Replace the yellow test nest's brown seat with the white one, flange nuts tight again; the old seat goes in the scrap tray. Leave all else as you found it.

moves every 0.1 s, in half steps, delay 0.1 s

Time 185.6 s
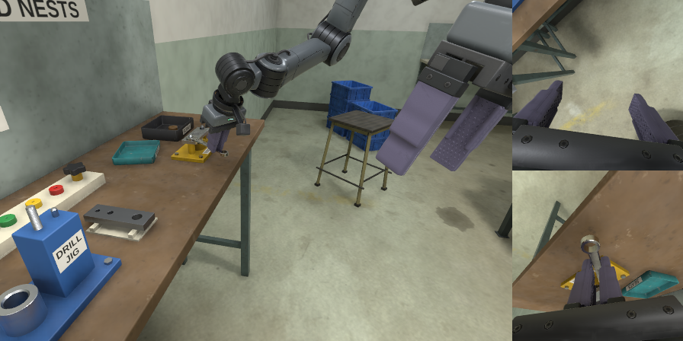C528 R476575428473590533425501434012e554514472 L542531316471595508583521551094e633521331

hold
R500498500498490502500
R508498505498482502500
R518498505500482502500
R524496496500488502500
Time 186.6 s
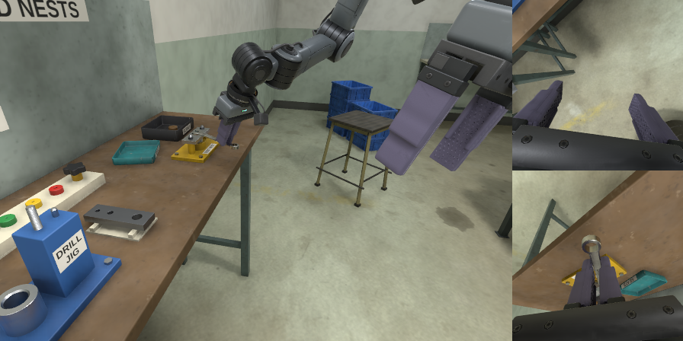C528 R483569432468591528433499426012e563512483 L542531316470595508583522551094e633521331

R505496598500496500500
R506500602502496500500
R506500602
R504498604500498502500
R504500604500496502500
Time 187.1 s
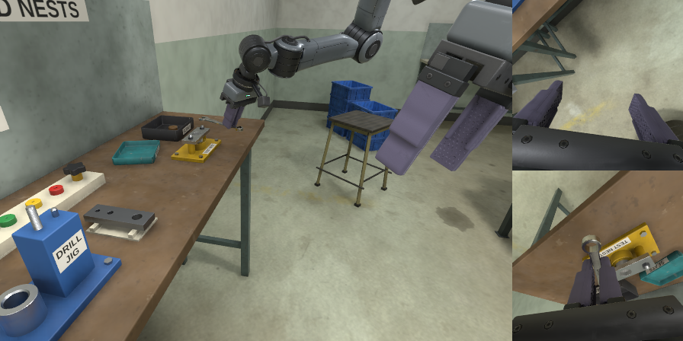C528 R485568463467591526436499423012e587514479 L542531316470595508583521551094e633521331

R506500604
R504498604502498500500e528514448
R504498606502498500500e510514445
R504500606502496500500e494516442
R506500602e476514452
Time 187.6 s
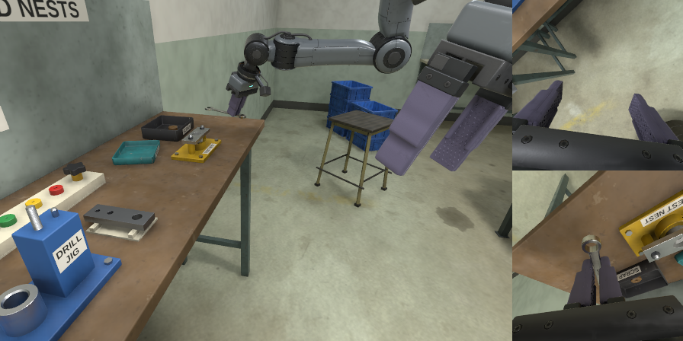C528 R486568492466591525439499421012e594519461 L542531316470595508583522551094e633521331

R506500602500498500500e466512468
R505506598500498502500e461508485
R506518586500498502500e466504501
R504546556502498500500e483498517
R502570528502496500500e500496526
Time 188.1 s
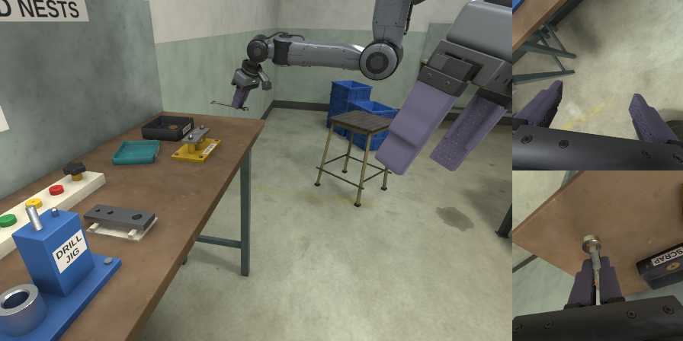C528 R487573515465591524441499419012e585521458 L542531316470595508583522551094e633521331

R503574508
R502564502
R500546498
R500528498500500500520
R500512500
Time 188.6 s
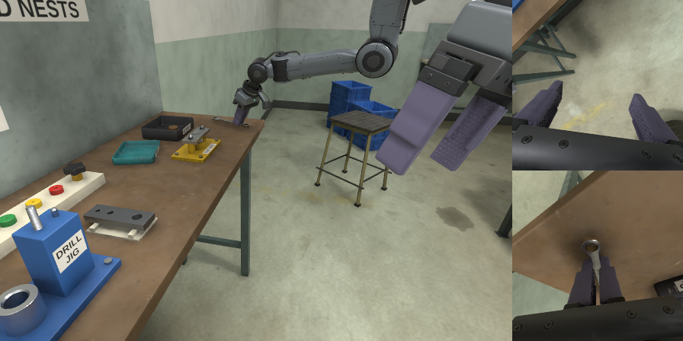C528 R488588516465590524442499418012e585520462 L542531316470595508583522551094e633521331

hold
hold
R500500500
hold
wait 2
R500482500
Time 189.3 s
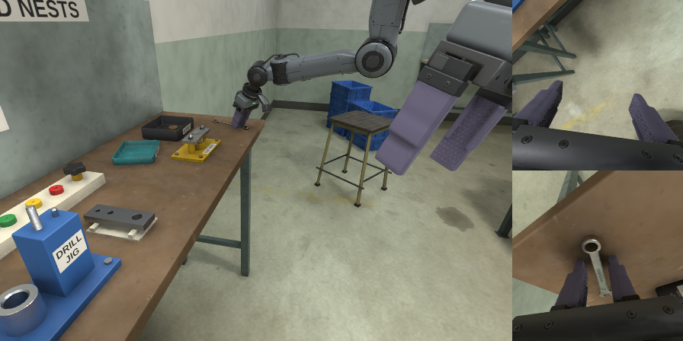C528 R488589516465591524442499418032e585520462 L542531316470595508583521551094e633521331

R502462500
R512446503
R525434506500500500540
R541430509500500500540
R549430512500500500540
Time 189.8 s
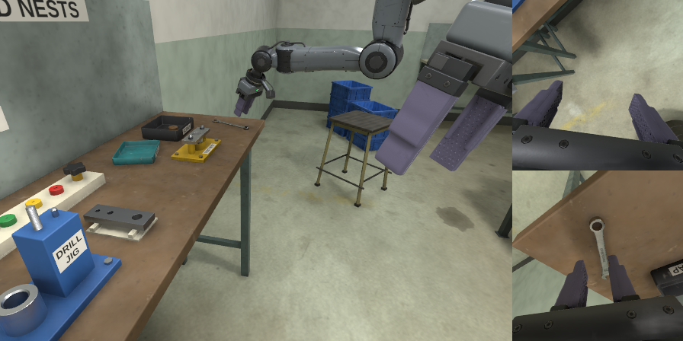C528 R493573518465590524442499418032e588521457 L542531316470595508583522551094e633521331

R551436512500500500540
R547442511500500500540
R535456509500500498534
R523472506
R510486503
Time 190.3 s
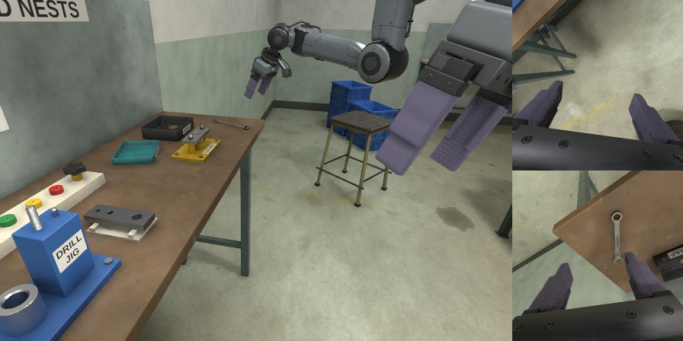C528 R504559520465590524442500418089e581522444 L542531316470595508583522551094e633521331

hold
hold
hold
R500500500
hold
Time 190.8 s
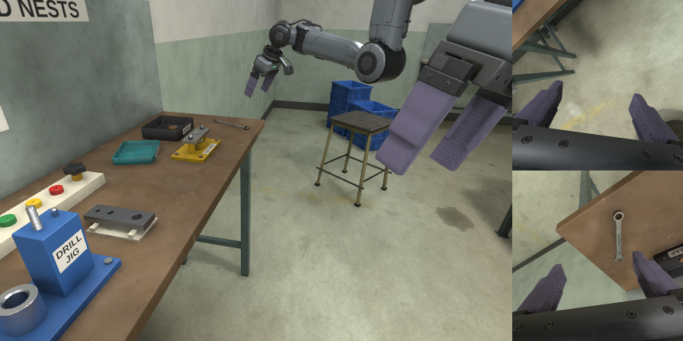C528 R505559521465591524442500418094e580522444 L542531316470595508583522551094e633521331

hold
hold
hold
hold
hold
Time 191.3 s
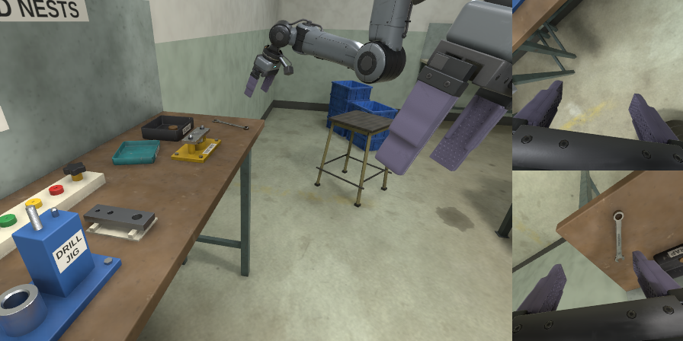C528 R505559520465591524442500418094e580522444 L542531316470595508583522551094e633521331

done
